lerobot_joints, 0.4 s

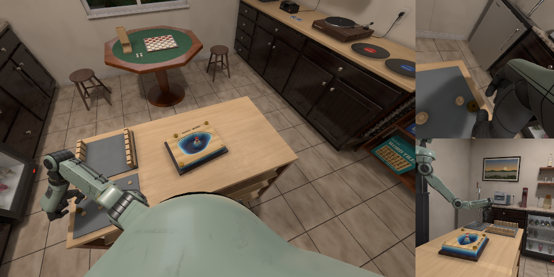R joints -52 39 63 37 -96 -79, 359 563 45, 0 0 -100, -73 68 0, 17, tips 22 31 129, 23 82 130, 8 53 89, -13 48 80. Torso joints 624. Base. Camera 103 -10 796, 59 -9 -80, -15 -99 0
{"j1.pos": -52.2, "j2.pos": 38.5, "j3.pos": 62.9, "j4.pos": 37.0, "j5.pos": -96.1, "j6.pos": -78.7, "grip.pos": 15, "thumb_x.pos": 22.0, "thumb_y.pos": 30.9, "thumb_z.pos": 128.6, "index_x.pos": 22.9, "index_y.pos": 81.5, "index_z.pos": 130.1, "middle_x.pos": 7.7, "middle_y.pos": 52.5, "middle_z.pos": 89.4, "ring_x.pos": -13.4, "ring_y.pos": 48.5, "ring_z.pos": 79.8, "t1.pos": 624.5, "forward.pos": 0.0, "left.pos": 0.0, "turn_left.pos": 0.0}

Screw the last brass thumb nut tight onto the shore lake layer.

{"j1.pos": -52.4, "j2.pos": 39.1, "j3.pos": 61.0, "j4.pos": 37.3, "j5.pos": -95.5, "j6.pos": -80.8, "grip.pos": 15, "thumb_x.pos": 21.7, "thumb_y.pos": 30.6, "thumb_z.pos": 128.6, "index_x.pos": 22.4, "index_y.pos": 81.5, "index_z.pos": 129.9, "middle_x.pos": 7.7, "middle_y.pos": 52.6, "middle_z.pos": 89.5, "ring_x.pos": -13.4, "ring_y.pos": 48.3, "ring_z.pos": 79.3, "t1.pos": 624.5, "forward.pos": 0.0, "left.pos": 0.0, "turn_left.pos": 0.0}
